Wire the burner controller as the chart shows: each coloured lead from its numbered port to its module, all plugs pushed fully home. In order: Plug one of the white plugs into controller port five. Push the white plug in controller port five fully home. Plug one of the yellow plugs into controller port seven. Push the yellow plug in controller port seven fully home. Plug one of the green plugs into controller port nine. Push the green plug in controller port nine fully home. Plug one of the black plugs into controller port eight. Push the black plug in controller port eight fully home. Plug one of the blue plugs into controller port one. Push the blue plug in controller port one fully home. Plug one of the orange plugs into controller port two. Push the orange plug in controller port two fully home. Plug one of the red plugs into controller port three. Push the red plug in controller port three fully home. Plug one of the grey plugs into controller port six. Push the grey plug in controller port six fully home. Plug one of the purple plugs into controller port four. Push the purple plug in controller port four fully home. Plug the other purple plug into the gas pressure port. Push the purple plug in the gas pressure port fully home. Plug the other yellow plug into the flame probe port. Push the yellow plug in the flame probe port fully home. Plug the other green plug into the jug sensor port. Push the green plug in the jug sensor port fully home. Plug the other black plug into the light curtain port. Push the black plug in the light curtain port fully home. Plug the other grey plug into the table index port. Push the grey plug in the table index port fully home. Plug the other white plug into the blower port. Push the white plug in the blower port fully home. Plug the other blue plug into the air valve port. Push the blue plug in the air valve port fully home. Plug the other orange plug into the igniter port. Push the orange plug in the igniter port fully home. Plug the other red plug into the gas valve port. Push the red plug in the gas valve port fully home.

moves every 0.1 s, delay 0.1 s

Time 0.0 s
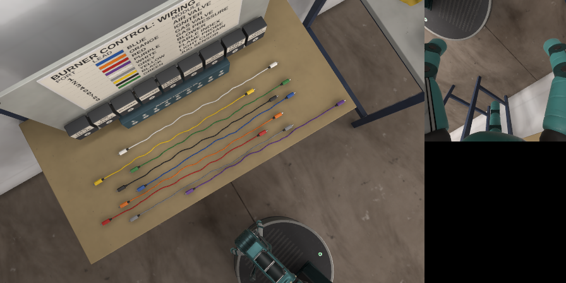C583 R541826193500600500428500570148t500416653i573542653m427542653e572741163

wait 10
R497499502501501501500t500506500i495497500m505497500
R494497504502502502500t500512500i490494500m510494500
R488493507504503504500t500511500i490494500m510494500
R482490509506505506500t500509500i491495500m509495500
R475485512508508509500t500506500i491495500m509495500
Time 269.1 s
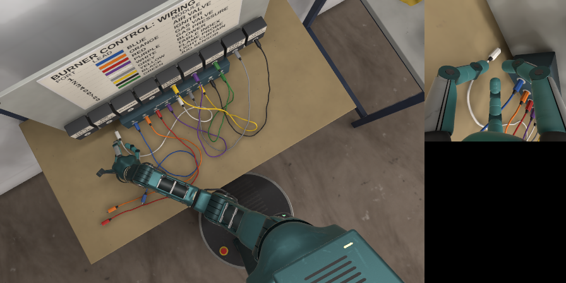C583 R415808284463562569560459569024t500480653i518510652m482510653e508758231

hold
hold
R494503510500500500500
R488507520500501500500
R485511526500502500500
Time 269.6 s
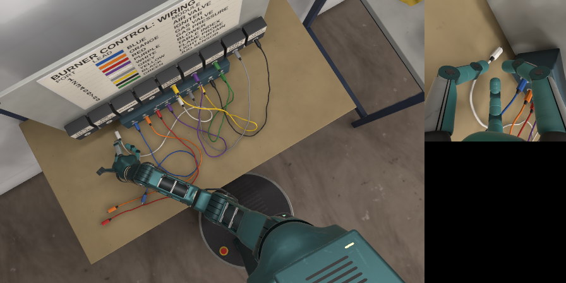C583 R414809285463563569562461568024t500480653i518510652m482510653e507757232

R486516524
R491517517
R496515509
R499509503
R501505500
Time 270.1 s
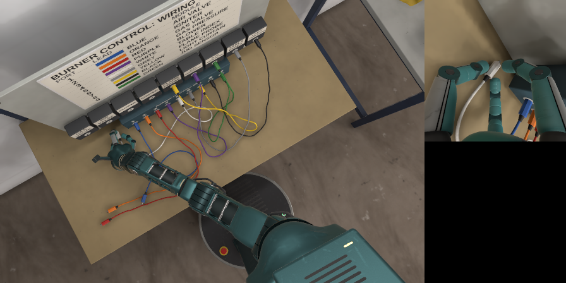C583 R408816295465562570563461567023t500481652i518510652m482510653e496750239

Rt500497501
hold
Rt500501501i498499500m502499501
Rt500503501i496497500m503498501
Rt500504501m504498500
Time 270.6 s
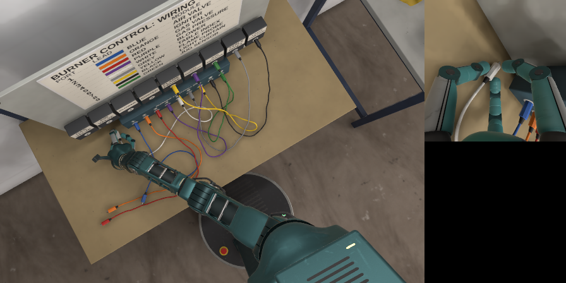C583 R408816295464562570563461567022t500482652i518510652m483510652e495750240

Ri496497500m503498500
Rt500502498i496498497m505497497
Rt500506496i492495495m510494494
Rt500509495i490494493m513493492
hold
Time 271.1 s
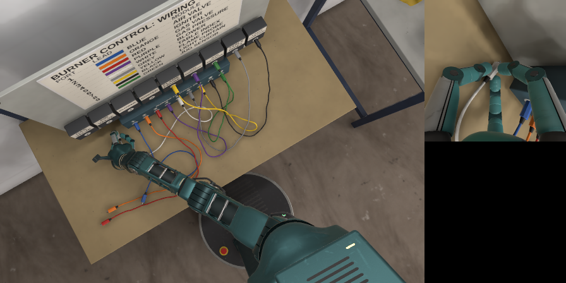C583 R408816295464562570563461567011t500485652i510506650m487508652e495750240

Rt500509496m512493493
Ri498499499
hold
R501501500
R501495499
R503486498
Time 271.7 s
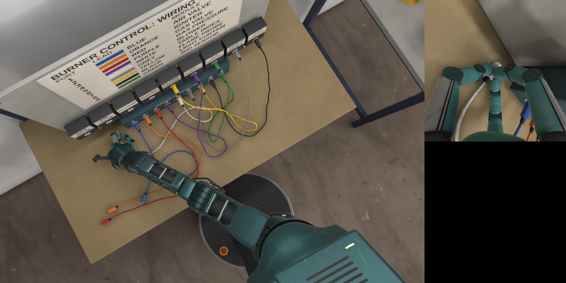C583 R408816295464563569563461567006t500486651i504502646m487507652e495750240

R508475494500499500500t500507497i500500501m510494495
R516469490t500506497i502501502m508495496
R526463489500498500500m509495496
R533459491500498499500t500508497i499499500m510494495
R536456498500498499500t500509496i498499498m512493494
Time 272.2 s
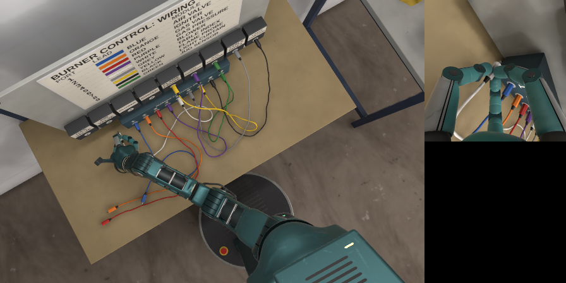C583 R416802291463563568561461569007t500485651i505503648m487508652e505756235

R535454506i497498498m512492493
R533454515500499500500
R530456519500499500500i499499499
R525463519501499500500m512492493
R519472517501499500500
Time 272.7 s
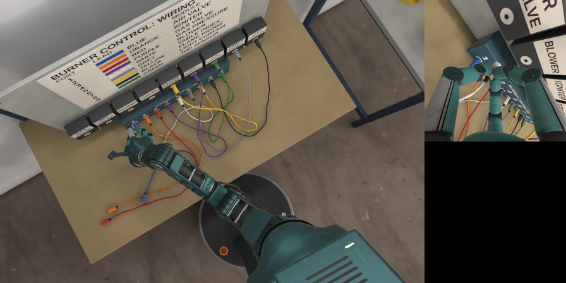C583 R433779296461563567559462571006t500486652i504502647m487507652e516760234

R509487516
R500500515t500508497i501500501m510493495
R496504510t500506497i503501502m508494496
R498502504m508494496
Rt500503498i504502502m505496497
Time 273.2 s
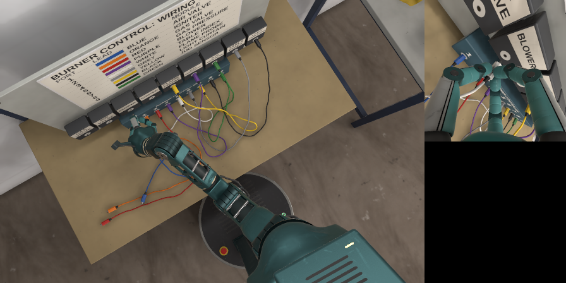C583 R436775303460563567558461571007t500486652i506503648m487508652e515759238

Rm505496497
Rm504496497
Rm504496498
R499500502t500505498m505496497
R497500505498501499500i499500500m506495497
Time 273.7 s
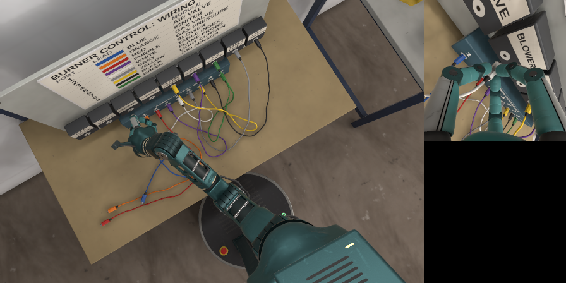C583 R436775303461563567559461571010t500485652i508505649m487508652e515759238

R496500507m506495497
R496500508498501499500m506495497
R497501507
R497499505500500500500
R498500503503500502500
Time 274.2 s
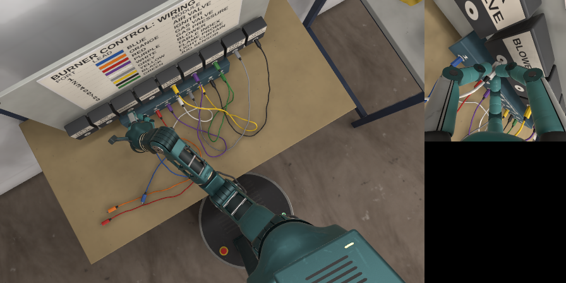C583 R434775307462565566559462571010t500485652i508505649m487508652e512757241

R499500502507500504500
R500501501509499505500
R500501501510499505500
R500501501508500504500m506495497
R499501502504500503500i499500499m506495496
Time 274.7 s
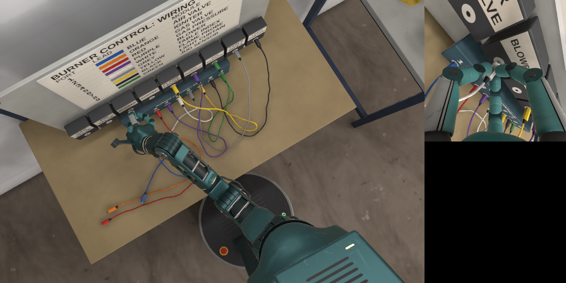C583 R434775307458554573561458567009t500485652i508504649m487508652e516759237

R498500504t500507497i498499498m508494495
R498500505t500508497i496498498m510493495
R497500505t500509495i495497497m511492494
R497500506t500510495i495497497m512491493
R497500506t500511494i495497497m514490492
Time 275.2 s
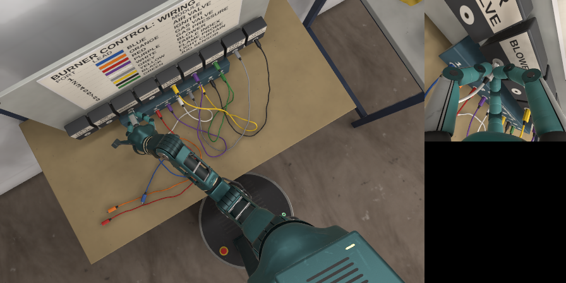C583 R433775308457552574562458566005t500486651i504502646m487507651e517759236

Rt500511495i497498498m514490492
Rm514490492
Rm514490492
Rm514490492
R499500503t500506497i499499499m507495496
R500500501t500500499i499500500m501500500
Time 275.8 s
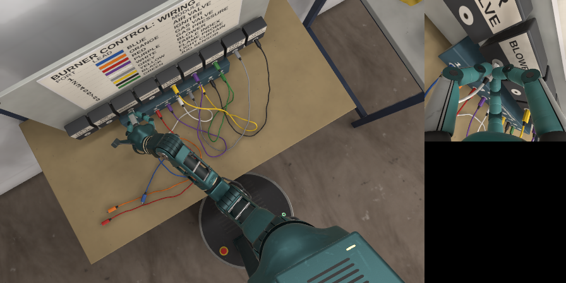C583 R433775308457552574562458566005t500486651i503502646m487507651e516759237

R501500499502500501500t500499500i501501500m499500500
R501501499505500502500t500499500i502501501m499501500
R501502498507500503500t500499500i503502501m498501500
R501501498507500504500t500498500i503502501m498501500
R501502497507499504500t500497499i503502500m497502499
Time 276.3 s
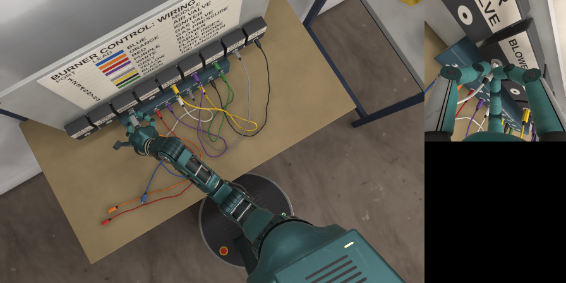C583 R433775308455545577563455563010t500483652i505503647m485509652e519760234

R501504497506499504500t500498500m498501500
R501506497506500503500t500498500i507504502
R501506498505500503500t500498501i509505504m499501501
R501505498504500502500i509505505m499501501
Ri507504504
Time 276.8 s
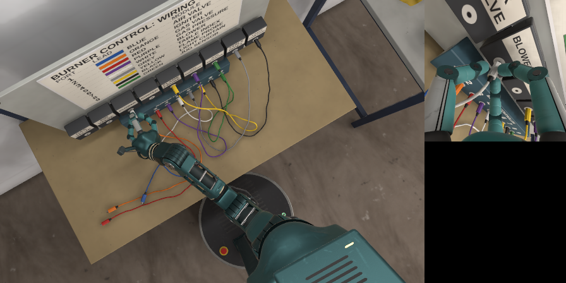C583 R434777306452534581566453559021t500480652i513507649m482510652e523762230

hold
Rt500499501
hold
R500501500t500504500i496498500m504497500
R500503500t500506500
R500504500i496498500m505497500
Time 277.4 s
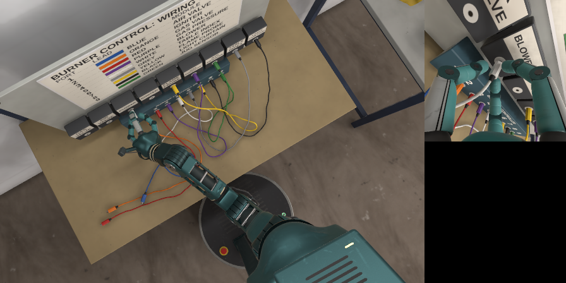C583 R434778306452533581566452558022t500481653i517510652m483510653e524762229

Rt500505500i496498500m505497500
Rt500505500i496498500m505497500
Rt500505500i501500500m501499500
Rt500504498i494496497m507496497
R500500500t500513492i482490489m518490488
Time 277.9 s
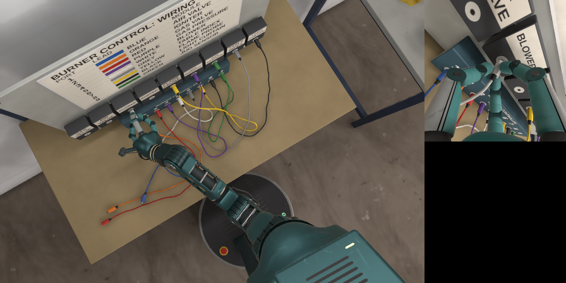C583 R434778306452533581566452558013t500487653i515508653m487507654e524762229

Rt500517490i476487485m523487484
Rt500516491
Rm521488486
Rt500517490i475486483m524487483
Rt500519488i473485480m526485480
R500501500499500500500t500521487i470483478m528484478
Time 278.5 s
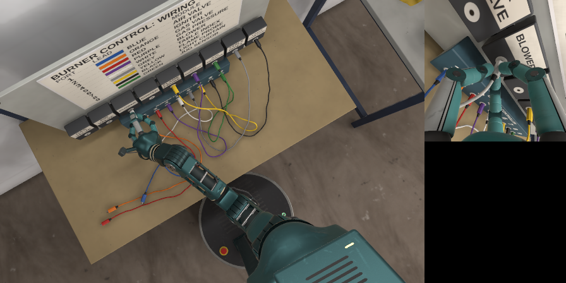C583 R434778306452533581566452558009t500488652i513507652m489506652e524762229

R499500502498500499500
R498500504497500499500
R497501506498500499500i471484478m528485478
R496501508
R495502510
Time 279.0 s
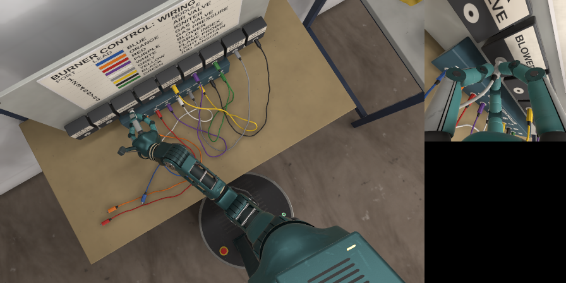C583 R434778306452535581566453559008t500489651i513507652m490506651e523762230

R494502511m528485479
R494502512
R494502512m528485480
Rt500521487m528484479
R497502506
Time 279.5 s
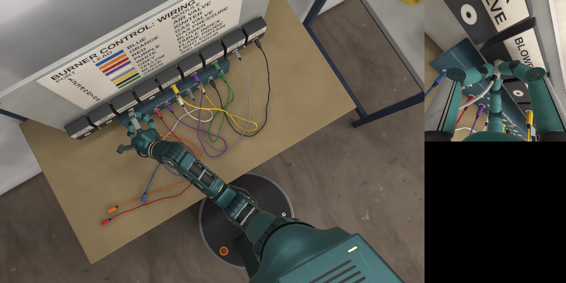C583 R433778308452535580566453559008t500489651i513507651m490506651e522762231

R500502500
R502502497
hold
hold
R502501498t500516491i477487485m522487485
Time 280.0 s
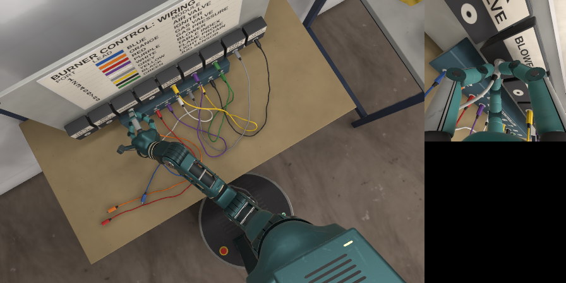C583 R433778308452534581566453559008t500489651i513507652m490506651e523762230

Rt500506497i492495496m508495496
R502501497t500499500i501500500m499500500
R503501496t500499500
R503501495t500499499i501500499m499501499
R503500495t500498499i500500499m498501499
